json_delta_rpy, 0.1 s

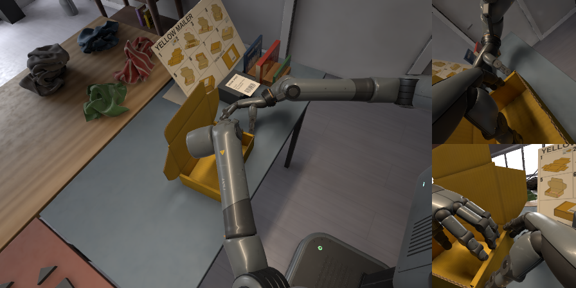R 614 -160 64, 3 77 -63, 98 9 16, 96, tips 16 -10 123, 29 107 123, 6 102 125, -18 102 121. L 593 -78 79, 9 -9 -99, -5 99 -10, 96, tips 17 6 123, 29 -107 123, 6 -113 122, -18 -111 119. Base. Camera 328 303 794, 36 -42 -83, -84 -53 -10

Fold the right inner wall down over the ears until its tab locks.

{"right": {"grip": 0.99}, "left": {"position": {"x": 0.1, "y": -0.1, "z": -0.6}}}
